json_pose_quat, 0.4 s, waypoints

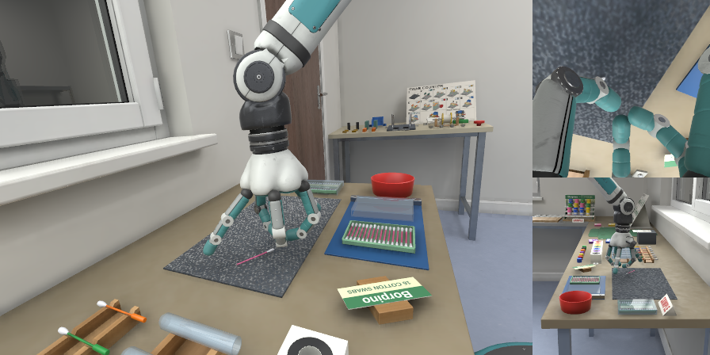R 531 329 31, -4 -1 -100, -93 38 3, 13, tips 0 -14 133, 111 -35 131, 9 12 133, -8 12 133, -112 -36 129. Base. Camera 300 669 246, 57 -78 -25, -82 -57 -11
{"arm": {"position": [0.531, 0.329, 0.031], "rotation": [0.017, 0.558, -0.829, -0.007], "gripper": 0.013, "thumb": [0.000, -0.014, 0.133], "index": [0.111, -0.035, 0.131], "middle": [0.009, 0.012, 0.133], "ring": [-0.008, 0.012, 0.133], "little": [-0.112, -0.036, 0.129]}, "base": [0.000, 0.000, 0.000]}

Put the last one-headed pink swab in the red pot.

{"arm": {"position": [0.566, 0.359, 0.012], "rotation": [-0.003, 0.509, -0.861, 0.002], "index": [0.114, -0.037, 0.128], "middle": [0.009, 0.011, 0.133], "ring": [-0.009, 0.012, 0.133], "little": [-0.113, -0.037, 0.129]}}
